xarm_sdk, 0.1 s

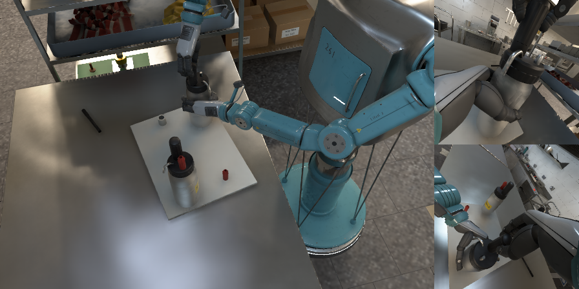R 451 -259 1093, 0 0 -100, 79 61 0, 20, tips 15 28 125, 24 62 126, 6 63 125. L 430 -276 941, -17 -88 -43, -98 19 0, 71, tips 16 -8 125, 21 -99 126, 4 -89 126. Base. Camera 758 554 1888, -25 -53 -81, -89 46 -3
right.set_servo_cartesian([451.1, -258.8, 1093.5, -179.8, -0.1, 127.4])
right.set_gripper_position(173)
right.move_thumb(14.7, 27.9, 124.6)
right.move_index(24.3, 62.3, 125.8)
right.move_middle(6.4, 62.6, 125.3)
left.set_servo_cartesian([429.6, -276.1, 941.2, -179.9, -64.3, -100.9])
left.set_gripper_position(632)
left.move_thumb(15.7, -7.7, 124.5)
left.move_index(21.3, -98.8, 125.9)
left.move_middle(4.2, -89.4, 126.4)
base.move(0.0, 0.0, 0.0)

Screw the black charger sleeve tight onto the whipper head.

right.set_servo_cartesian([450.7, -259.7, 1091.5, -179.8, -0.1, 108.4])
right.set_gripper_position(42)
right.move_thumb(19.7, 57.6, 113.6)
right.move_index(21.2, 46.1, 119.7)
right.move_middle(5.8, 49.6, 119.3)
left.set_servo_cartesian([430.2, -275.0, 937.8, -180.6, -63.9, -100.1])
left.set_gripper_position(498)
left.move_thumb(16.2, -37.9, 120.5)
left.move_index(21.2, -89.9, 128.1)
left.move_middle(3.4, -75.5, 124.5)
base.move(-0.1, -0.2, 0.0)
